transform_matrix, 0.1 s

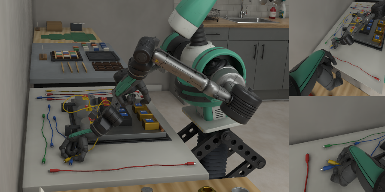R 593 178 -3, 36 39 -85, 75 -67 0, 12, tips 17 27 106, 17 66 108, 6 43 74, -10 40 66, -21 39 59. L 397 369 258, -42 -13 -90, -73 64 25, 11, tips 17 -28 107, 18 -66 108, 6 -43 74, -10 -40 66, -21 -39 59. Base. Camera 705 1623 680, -24 -93 -29, -97 24 4
right matrix: 0.563 0.746 0.356 0.593 0.633 -0.666 0.395 0.178 0.531 0.003 -0.847 -0.003; gripper: 0.012; thumb: 0.017 0.027 0.106; index: 0.017 0.066 0.108; middle: 0.006 0.043 0.074; ring: -0.010 0.040 0.066; little: -0.021 0.039 0.059
left matrix: -0.542 -0.729 -0.418 0.397 -0.760 0.638 -0.127 0.369 0.359 0.248 -0.900 0.258; gripper: 0.011; thumb: 0.017 -0.028 0.107; index: 0.018 -0.066 0.108; middle: 0.006 -0.043 0.074; ring: -0.010 -0.040 0.066; little: -0.021 -0.039 0.059
base: 0.000 0.000 0.000

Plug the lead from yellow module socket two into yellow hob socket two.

right matrix: 0.562 0.746 0.356 0.596 0.632 -0.665 0.397 0.181 0.533 0.002 -0.846 0.003; thumb: 0.018 0.027 0.107; index: 0.018 0.066 0.108; middle: 0.006 0.043 0.075; ring: -0.011 0.040 0.067
left matrix: -0.542 -0.729 -0.418 0.397 -0.760 0.638 -0.127 0.369 0.359 0.249 -0.900 0.258; gripper: 0.012; index: 0.017 -0.066 0.108; ring: -0.010 -0.041 0.066
